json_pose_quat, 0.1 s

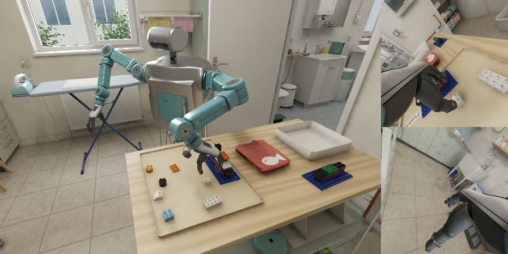R 322 -467 -4, 0 0 -100, 100 0 0, 96, tips 15 -12 123, 21 106 124, 4 106 125. L 537 367 77, 0 0 -100, 62 -78 0, 52, tips 15 -13 125, 21 -81 125, 4 -80 125. Base. Camera 1133 554 604, -80 -36 -47, -40 92 -1
{"right": {"position": [0.322, -0.467, -0.004], "rotation": [0.000, 0.707, 0.708, 0.000], "gripper": 0.096, "thumb": [0.015, -0.012, 0.123], "index": [0.021, 0.106, 0.124], "middle": [0.004, 0.106, 0.125]}, "left": {"position": [0.537, 0.367, 0.077], "rotation": [0.003, -0.945, -0.328, 0.000], "gripper": 0.052, "thumb": [0.015, -0.013, 0.125], "index": [0.021, -0.081, 0.125], "middle": [0.004, -0.080, 0.125]}, "base": [0.000, 0.000, 0.000]}

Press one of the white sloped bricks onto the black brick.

{"left": {"position": [0.538, 0.362, 0.054], "rotation": [-0.001, -0.944, -0.329, 0.001], "thumb": [0.015, -0.014, 0.125], "middle": [0.004, -0.080, 0.126]}}
